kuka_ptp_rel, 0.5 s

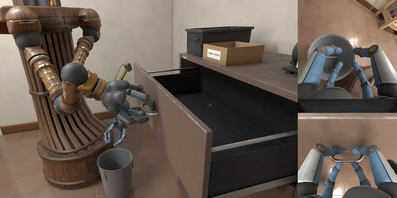R joints 12 43 13 86 42 -100 85, 884 -320 814, 58 58 -58, 21 -79 -58, 47, tips 0 -34 176, 34 1 178, 0 32 179, -33 0 179. L joints -72 63 143 105 -11 -98 26, 435 -53 377, 15 -75 -64, 3 -64 76, 55, tips 0 37 179, 37 0 179, 0 -37 179, -38 0 178. Torso joints 76. Camera 1248 -899 1130, -48 80 -37, 86 50 -4

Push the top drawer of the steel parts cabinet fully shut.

R: PTP_REL {A1 -5.09, A2 5.81, A3 -2.08, A4 -11.75, A5 -3.73, A6 9.32, A7 0.69}
R: GRIP(51.6)
R: SET_thumb({thumb_x 0.0, thumb_y 8.8, thumb_z -0.7})
R: SET_index({index_x -5.5, index_y -0.2, index_z -0.2})
L: PTP_REL {A1 -0.41, A2 2.63, A3 -2.31, A4 9.25, A5 -2.14, A6 -7.20, A7 0.23}
